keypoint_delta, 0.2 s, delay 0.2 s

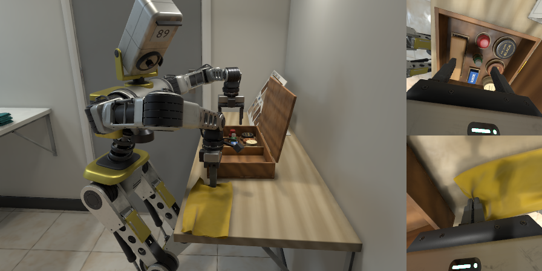R 29 476 843, -1 100 -9, -15 -9 -98, 2. L 117 384 1224, 0 100 0, 100 0 -2, 80. Base. Camera 1311, 0 34 94, 100 1 0

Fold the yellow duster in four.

R499500498500500504499499495 L500500500 B500500500
